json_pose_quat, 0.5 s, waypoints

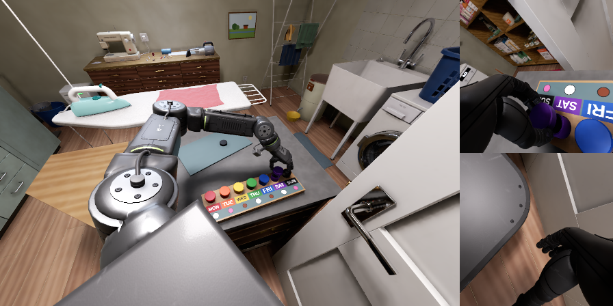R 42 -260 356, -49 -8 -87, 87 -2 -49, 81, tips 13 -10 103, 18 89 104, 3 90 105, -11 90 102, -24 88 86. L 499 207 867, 0 0 -100, -45 89 0, 34, tips 13 -17 104, 20 -63 105, 5 -64 105, -9 -35 48, -18 -34 43. Base. Head 48 47. Camera 105 60 1364, 46 51 -73, 74 -67 0
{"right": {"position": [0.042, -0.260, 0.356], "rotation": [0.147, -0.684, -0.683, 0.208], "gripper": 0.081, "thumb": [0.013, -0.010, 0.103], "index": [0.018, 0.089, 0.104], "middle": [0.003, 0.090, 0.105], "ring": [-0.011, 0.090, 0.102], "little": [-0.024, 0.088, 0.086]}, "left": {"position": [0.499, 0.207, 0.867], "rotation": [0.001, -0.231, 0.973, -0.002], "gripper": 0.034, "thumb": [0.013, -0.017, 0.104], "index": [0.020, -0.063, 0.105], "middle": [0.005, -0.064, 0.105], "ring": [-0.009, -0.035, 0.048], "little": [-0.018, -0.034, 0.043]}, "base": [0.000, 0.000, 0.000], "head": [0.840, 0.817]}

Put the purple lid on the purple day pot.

{"left": {"position": [0.498, 0.208, 0.866], "rotation": [0.002, -0.231, 0.973, -0.002], "gripper": 0.020, "thumb": [0.014, -0.034, 0.100], "index": [0.019, -0.054, 0.104], "middle": [0.005, -0.055, 0.103], "ring": [-0.008, -0.034, 0.048]}}
